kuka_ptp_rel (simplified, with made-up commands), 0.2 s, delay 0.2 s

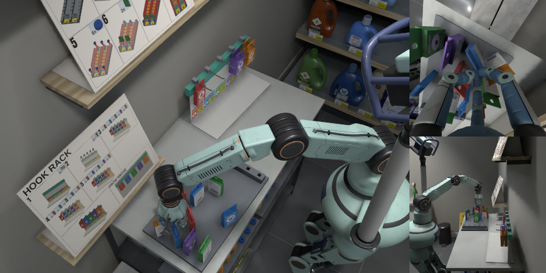R joints -44 55 53 -4 68 53, 476 466 970, 0 0 -100, 99 -14 0, 0, tips 0 -6 145, 8 5 146, -6 3 145. Torso joints 307. Base. Camera 90 926 2184, 31 -53 -79, -87 -50 0

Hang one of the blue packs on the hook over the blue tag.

PTP_REL {A1 -0.16, A2 -1.64, A3 -1.91, A4 0.07, A5 3.55, A6 -0.08}
GRIP(43.0)
SET_thumb({thumb_x 0.0, thumb_y -0.1, thumb_z 1.0})
